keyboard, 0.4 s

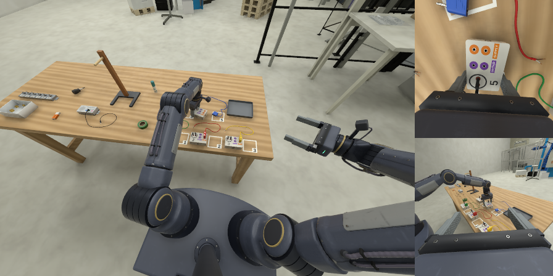R 324 409 313, -75 17 63, 65 3 76, 110. L -83 703 682, -6 100 3, -43 0 -90, 70. Camera 1524, 0 84 55, 100 0 0

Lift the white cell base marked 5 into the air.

R> a5 f4 w6 k1 e1 L> a3 f1 s8 q16 x10
